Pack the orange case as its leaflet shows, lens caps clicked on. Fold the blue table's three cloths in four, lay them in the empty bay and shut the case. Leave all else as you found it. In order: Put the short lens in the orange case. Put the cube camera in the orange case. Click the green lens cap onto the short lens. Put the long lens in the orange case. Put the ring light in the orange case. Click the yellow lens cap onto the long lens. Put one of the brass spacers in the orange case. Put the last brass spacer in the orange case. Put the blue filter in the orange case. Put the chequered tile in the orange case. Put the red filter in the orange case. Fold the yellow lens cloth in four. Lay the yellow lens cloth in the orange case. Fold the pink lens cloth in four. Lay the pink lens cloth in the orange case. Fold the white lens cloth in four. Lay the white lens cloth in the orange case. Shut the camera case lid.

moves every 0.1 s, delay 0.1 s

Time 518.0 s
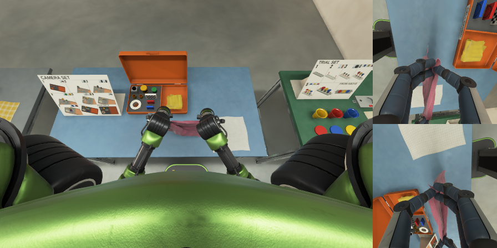C568 R521680322501599513488513402000t500493643i512506645m488505645e568649230 L470683326501599513500487599000t500506642i512493644m488493645e428649228 E500569

R498501474494500500500 L498504475494500500500
R498502472494500500500 L498505472494500500500
R498503469493500500500 L498506469493500500500
R498504467493500500500 L498506467494500500500
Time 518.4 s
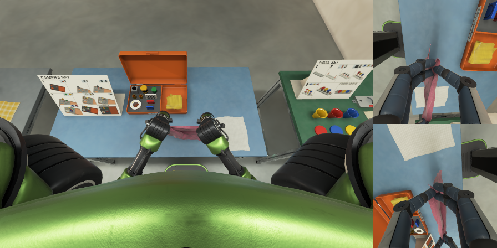C568 R521681315501600508488508401000t500493643i512506645m488505645e570649228 L470684319500600508500492600000t500506642i512493644m488493645e426648225 E500569

R498505466493500501500 L497507466493500501500
R498506466493500501500 L497508466493500501500
R498507468494500501500 L498509468493500501500
R498507470494500500500 L498510470494500500500
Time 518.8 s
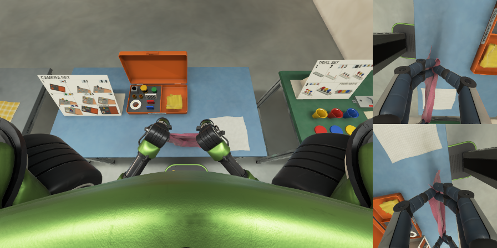C568 R520682304500600500488500401000t500493643i512506645m488505645e577646226 L469686308500600500500500600000t500506642i512493644m488493645e420645220 E500569

R499508475495500500500 L498510475495500500500
R499509481495500500500 L498511481496500500500
R500509489 L499511489497500500500
R500510496 L500511496
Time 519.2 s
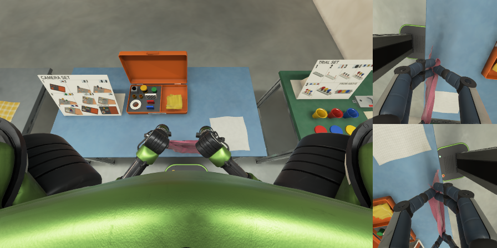C568 R519685296500600495488495401000t500493643i512506645m488505645e581645226 L468690300500600495500505600000t500506642i512493644m488493645e415643218 E500569

R500510502 L500511502
R501512506 L500512506
R501513509501500500500 L500512509501500500500
R501513511502500500500 L501513510502500500500
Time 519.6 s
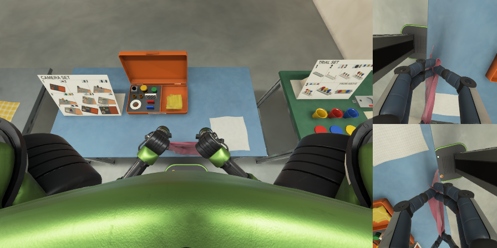C568 R519688296500600493488493401000t500493643i512506645m488505645e581645226 L469693300500600493500507600000t500506642i512493644m488493645e416643218 E500569

R501514513503500500500 L501514512503500500500
R501514514504500500500 L501514514504500500500
R501515516504500500500 L501515516504500500500
R502515517504500500500 L501514517504500500500
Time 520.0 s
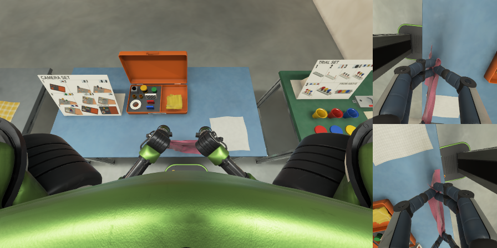C568 R520693301500600496488496401000t500493643i512506645m488505645e578646225 L469698304500600496500504600000t500506642i512493644m488493645e419644219 E500569

R502512513 L501511512503500500500
R501507507502500500500
L500502503
hold
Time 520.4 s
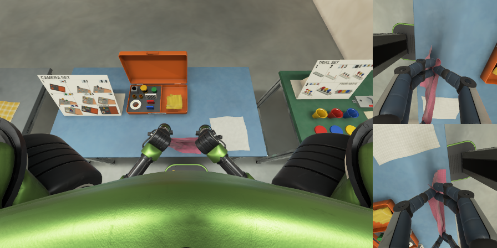C568 R520696305500600499488499401000t500493643i512506645m488505645e577646225 L469701308500600499500501600000t500506642i512493644m488493645e420645220 E500569

hold
hold
hold
hold
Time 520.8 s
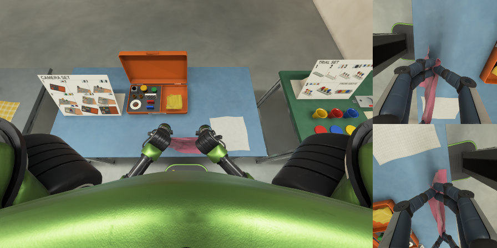C568 R520696305500600499488499401000t500493643i512506645m488505645e577646225 L469701308500600499500501600000t500506642i512493644m488493645e420645220 E500569

R501505507502500500500 L500505506502500500500
R501510513503500499500 L501510512503500499500
R501515518505500499500 L501514516505500499500
R501517520505500499500 L501516518505500499500
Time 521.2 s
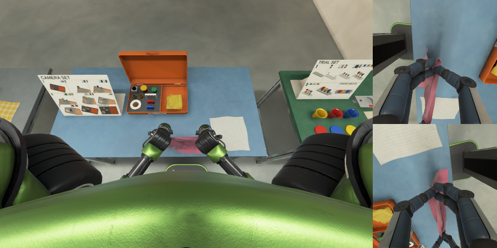C568 R520698306500600501488501401000t500493643i512506645m488505645e576646225 L469702310500600501500499600000t500506642i512493644m488493645e421645221 E500569

R502518521506500500500 L501517519506500500500
R502519521506500500500 L501517519506500500500
R502519521506500500500 L501517520506500500500
R502519522506500500500 L501517519506500500500
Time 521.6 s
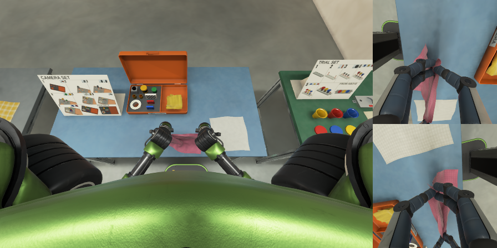C568 R521704314500600507488507401000t500493643i512506645m488505645e573647226 L470708317500600507500493600000t500506642i512493644m488493645e424647223 E500569

R502518522506500499500 L501517519506500499500
R502518521507500499500 L501516519506500499500
R502517520507500499500 L501514518506500499500
R501516519507500500500 L501513517506500500500
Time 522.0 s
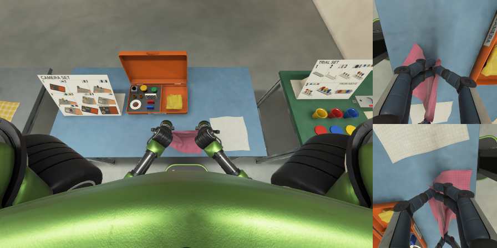C568 R521709320501599512488512401000t500493643i512506645m488505645e570648227 L470713322501599512500488599000t500506642i512493644m488493645e426648224 E500569

R501516519506500500500 L501512516507500500500
R502515519506500500500 L501512517507500500500
R501514519506500500500 L501511517507500499500
R501514519507500500500 L501511516506500499500
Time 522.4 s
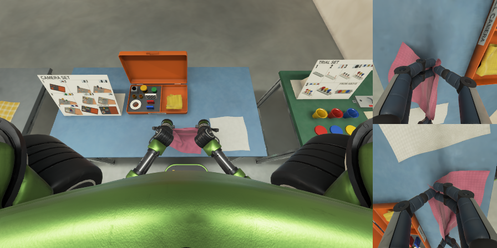C568 R522714326501598519488519402000t500493643i512506645m488505645e568649229 L470717328501598519500481598000t500506642i512493644m488493645e428649226 E500569

R501513518506500499500 L501510515506500500500
R502513518506500499500 L501509515505500500500
R502512517505500499500 L501509514505500500500
R501511516505500500500 L501508513505500500500
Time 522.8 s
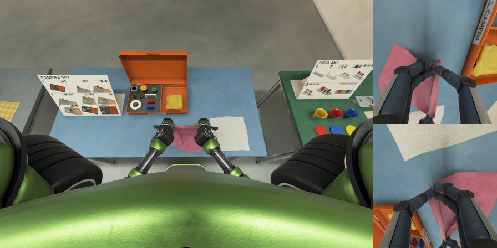C568 R522719332502597525488525404000t500493643i512506645m488505645e565650231 L471720333502597525500475597000t500506642i512493644m488493645e429650229 E500569

R501510513505500500500 L501507512505500500500
R501508512 L501506511504500499500
R501506511504500500500 L501505509504500499500
R501505509504500500500 L500504508
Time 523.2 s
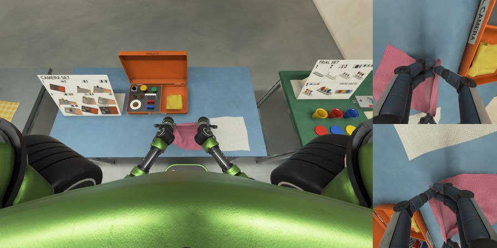C568 R522722337502595530488530405000t500493643i512506645m488505645e563651233 L471723337502595530500470595000t500506642i512493644m488493645e431650231 E500569

R501505508 L500504506503500500500
R501504507503500500500 L500503506503500500500
R501503506 L500503505
R501503505502500500500 L500502505502500500500
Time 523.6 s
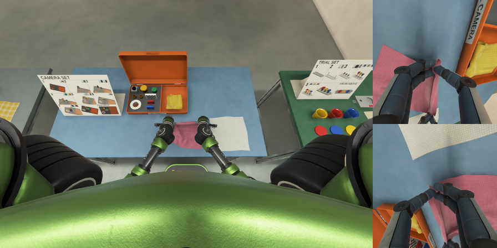C568 R523724340502594533488533406000t500493643i512505645m488505645e562651235 L471724340502594533499467594000t500506642i512493644m488493645e432651232 E500569

R501503505 L500502505502500500500
R501503505502500499500 L500501504
R500502504 L500501504502500500500
R500502503502500500500 L500501503
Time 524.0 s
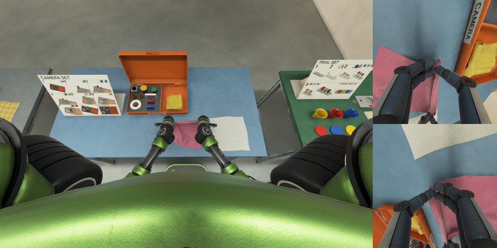C568 R523725342502594535488535407000t500493643i512505645m488505645e561651236 L471725342503594535500465594000t500506642i512493644m488493645e433651233 E500569

R500501503 L500501502502500500500
R501501502502500500500 L500501502
R501501502
L500500501501500500500
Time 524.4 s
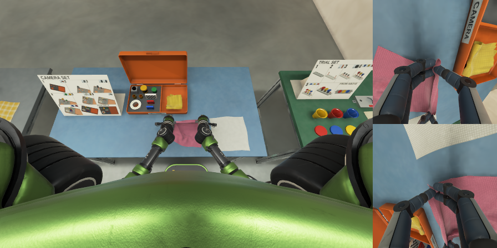C568 R523725343502593536489536407000t500493643i512505645m488505645e561652236 L471725343503593536500464593000t500506642i512493644m488493645e433651234 E500569

R500500501 L500500500501500500500
hold
hold
hold
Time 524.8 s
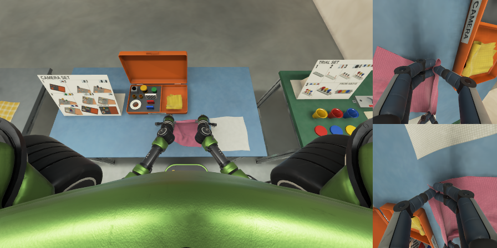C568 R523726344502593537489537408000t500493643i512505645m488505645e560652237 L472725343503593537500463593000t500506642i512493644m488493645e433651234 E500569

hold
R500502498 L500501499
R500504497499500500500 L500503498499500500500
R500506497498500500500 L500506498498500500500
R500507497497500500500 L500508497497500500500
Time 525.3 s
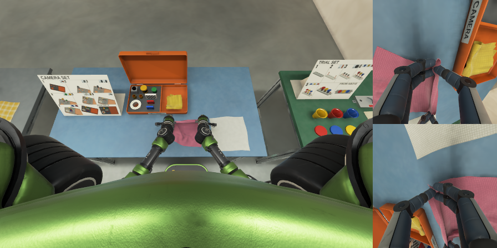C568 R523726344503593537489537408000t500493643i512505645m488505645e560652237 L472726343503593537500463593000t500506642i512493644m488493645e433651234 E500569

R500508496496501500500 L500509497496500500500
R500509496496501500500 L500509497496500500500
R500509496497500500500 L500508497496500500500
R500508496497500501500i500494498 L500507498
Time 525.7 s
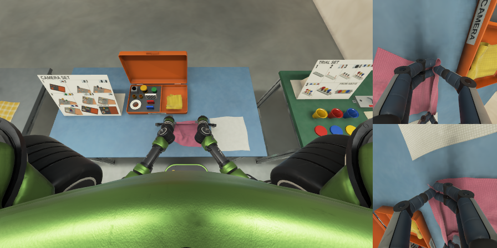C568 R523729343503594533488533406000t500493643i512505645m488505645e560652238 L472729342503594534500466594000t500506642i512493644m488493645e434651235 E500569

Rt500501499i500500499m500500499 L499505498t500501501i500499500m500499500
Rt500489502i500511501m500511501 L500503498499500500500t500512503i500490502m500489502
Rt500482503i500518502m500519502 Lt500519503i500483502m500483502
Rt500483503i500517502m500518502 Lt500517503i500484502m500484502
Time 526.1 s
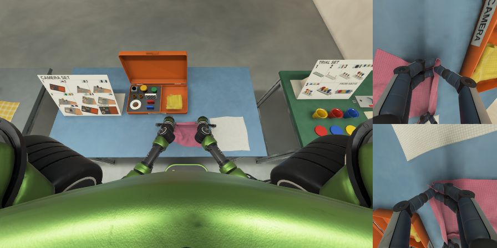C568 R523731342502595531488531406000t500491643i512508645m488507645e559652238 L471731342503595531500469595001t500509643i512491645m488491645e434652236 E500569

L500499499
Lm500496500
Lt500502500
hold
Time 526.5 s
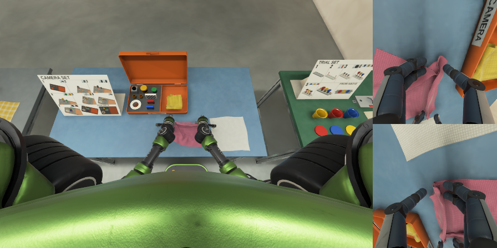C568 R523731342502595531488531406033t500475646i512524647m488525647e559652238 L472731342503595531500469595033t500525646i512475647m488475647e434652236 E500569

hold
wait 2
R500495499499500500500t500498500i500502500m500501500 L500496499499500501500t500501500i500499500m500499500
R500490499t500497500i500503500m500502500 L500492499499501501500t500502500i500498500m500498500
R500486498498500500500 L499488499498501501500m500498500
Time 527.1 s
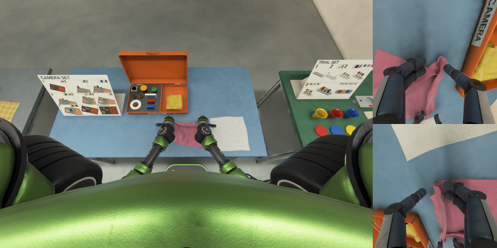C568 R523730342502595530488530405035t500473646i512526647m488526647e559652238 L471730342502595530500470595035t500527646i512475647m488475647e434652236 E500569

R500484498497500500500t500497500i500503500m500503500 L499487498498502500500t500503500i500497500m500497500
R500484497497500500500 L498486498497501500500
R500485496496500500500t500497500i500503500m500503500 L498486498497501501500t500503500i500497500m500497500
R500488495495500500500 L497487498496502501500
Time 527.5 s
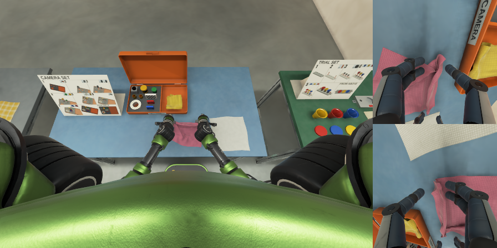C568 R523726341502596528488528405041t500470646i512529647m488528647e560652237 L471726341502596528501472596041t500530646i512472647m488472647e434651235 E500569

R499492493494500500500m500502500 L497489497495502501500t500502500i500498500m500498500
R499495489492499501500 L497492496493503501500
R498497483491499501500t500499500i500501500m500502500 L496494494492503501500t500501500i500498500m500498500
R498497477490499501500 L496495492491504501500t500501500
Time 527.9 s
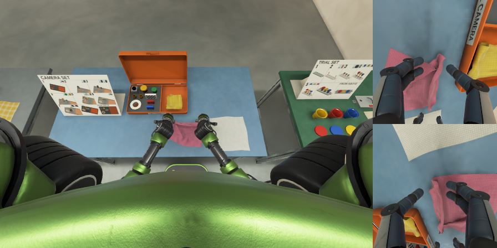C568 R522723338501598520488520403045t500468646i512531647m488531647e560652237 L470723340502598521504479598045t500532646i512469647m488470647e435651235 E500569

R498498472490499501500t500498500i500502500 L495495489490504501500t500501500m500498500
R498498469490499501500 L495496488489505501500t500501500
R498499467490499500500m500501500 L495497486489505501500t500501500i500499500
R497499467490500500500 L495498486490504501500t500501500
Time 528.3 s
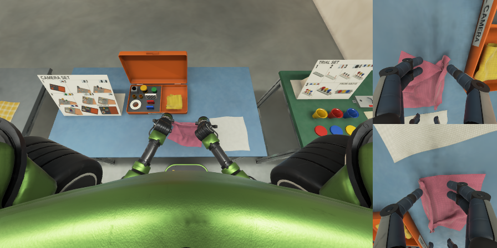C568 R522723331500599511489510401048t500467646i512532647m488532647e562651234 L469722337501599512508488599047t500533646i512468647m488468647e435651235 E500569

R497500467491500500500i500501500 L495498486491504501500t500501500i500499500m500499500
R498500468492500501500 L495498487492503501500t500501500
R498500471493499501500 L495499488493503501500
R499499478 L497499491495502501500
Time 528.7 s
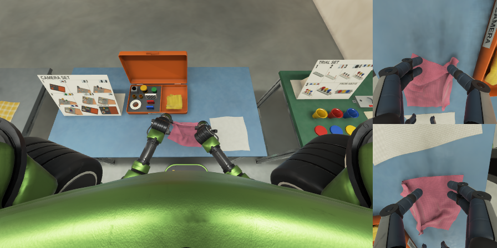C568 R521723321500600501489501401049t500467646i512533647m488532647e564650232 L467722333500600502513498599049t500534646i512468647m488467647e436651235 E500569

R499499487497500500500
hold
hold
hold
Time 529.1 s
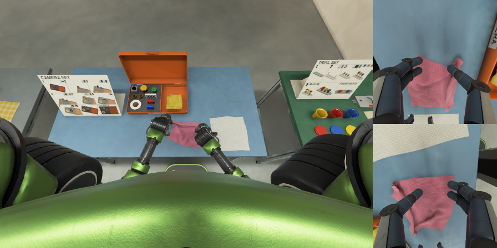C568 R521723316500600498489498401049t500467646i512533647m488532647e566650230 L466722332500600498514502599049t500534646i512468647m488467647e436651235 E500569

hold
R499502498 L501502497500501500500
R499503497 L503504495500502500500
R498505496500499500500 L505506494500504500500
R498506495 L506507494500504500500
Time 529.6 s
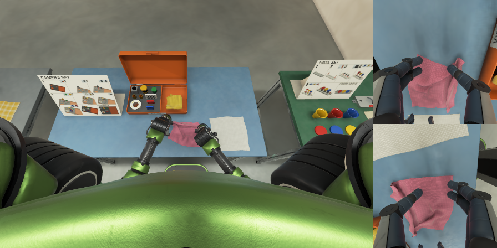C568 R520723316500600498489498401049t500467646i512533647m488532647e566650230 L467722331500600498515502599049t500534646i512468647m488467647e436651234 E500569

R498507495 L506508493500505500500
R498508494 L506509493500505500500
R497509495500499500500 L506510493500505500500
R497510495 L506511493500506500500
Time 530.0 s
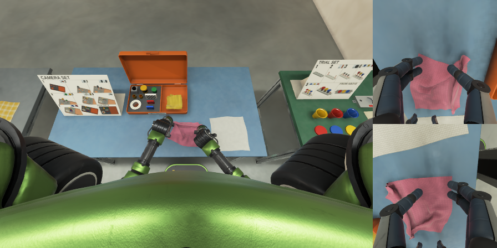C568 R520726314500600498490498401049t500467646i512533647m488532647e567650230 L469726329499600498521502598049t500534646i512468647m488467647e435651234 E500569

R497510495 L506511493501506499500
R498511495 L505512494501505499500
R498511496 L504513495501504499500
R498512497 L503513496500504500500
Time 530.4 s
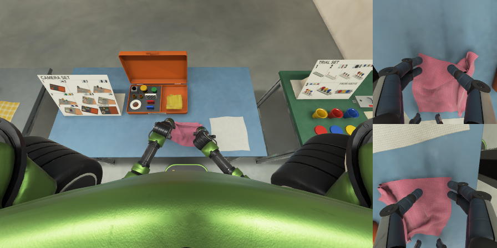C568 R519729313500600497491497400049t500467646i512533647m488532647e567650231 L470729327500600499526501597049t500534646i512468647m488467647e435651233 E500569

R498512497 L502512497
R499511498 L502510498500502500500
R500508498 L501508498
R500506499 L501506498
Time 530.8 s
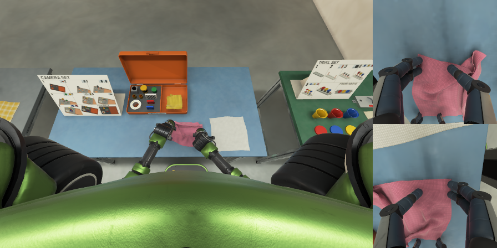C568 R518733313500600497491497400049t500467646i512533647m488532647e567650232 L471733326500600499529501596049t500534646i512468647m488467647e435651234 E500569

L500504499
R500503499t500499500
R500503499
L500502499i500499500
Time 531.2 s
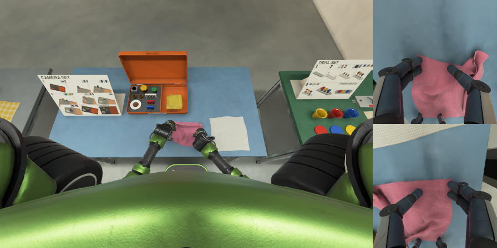C568 R518734313500600498491498400049t500467645i512533647m488532647e567650232 L471734327500600499529501596049t500534646i512468647m488467647e435651234 E500569

R500503499t500498500
Lt500501500
hold
Rm500501500 Li500499500
Ri500499500m500499500 Lt500499500i500501500m500501500
Rt500504500i500496499m500496499 Lt500495499i500504499m500504499
Rt500509499i500493499m500493499 L500502500500499500500t500490498i500508499m500508499
Rt500514497i500490498m500489498 L500502500500498500500t500486497i500511498m500511498
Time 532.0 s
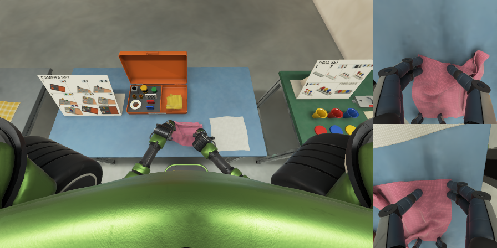C568 R518734313500600498491498400046t500467645i512531646m488530646e567650232 L471734327500600499529501596045t500531645i512469646m488469646e435651234 E500569

Rt500513497i500490498m500490498 L500501500500497500500t500488497i500510498m500510498
Rt500510498i500491498m500491498 L500501500500497500500t500491498i500508499m500508499
Rm500494499 L500500499500497500500t500495500i500505500m500506500
R500500500499500500500t500502501i500497501m500497501 Lt500499501m500503501
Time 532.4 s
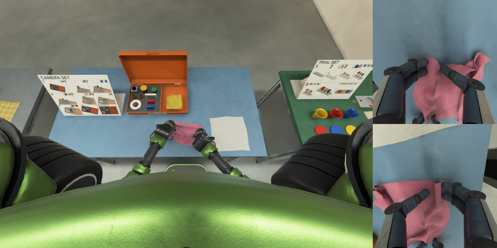C568 R518734312500600498491498400020t500482642i512520644m488519644e567650232 L471734326500600499526501596020t500517642i512480644m488480644e435651234 E500569

Rt500500501 L500500499500497500500i500501501
Rt500498502 Lt500501502
L500500500499497500500
Lt500500501i500501501
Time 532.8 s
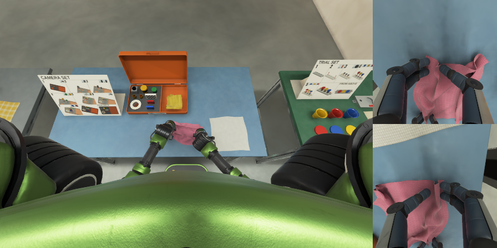C568 R518734313500600497491497400017t500483643i512518645m488517645e567650232 L471734326500600499524501597018t500517644i512482645m488482645e435651235 E500569

Rt500500501i500499500m500498500 L500500500499497501500t500499500i500502500m500502500
R500501499499500500500t500503499i500496499m500496499 Lt500496499i500504500m500504500
Rt500506498i500493498m500493498 L500501499500497500500t500494498i500505499m500505499
R500501499t500507497i500493498m500493498 L499501499499497500500t500492497i500507498m500507498
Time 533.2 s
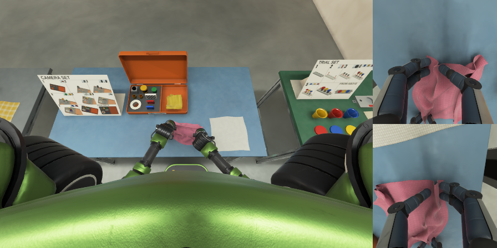C568 R518734313500600497491497400013t500485643i512516645m488515645e567650232 L471734326499600498521502598013t500515643i512485645m488484645e435651235 E500569

R500500499499500500500t500506499i500494499 L499500499499497500500t500493498i500507498m500507498
R500500500t500504499m500496499 L499500500499497500500t500495499
R500500500499500500500t500503500i500497500m500497500 L500499500499497500500t500496499i500504499m500504499
R500500500498500500500t500503500i500497500m500497500 Li500503500m500503500
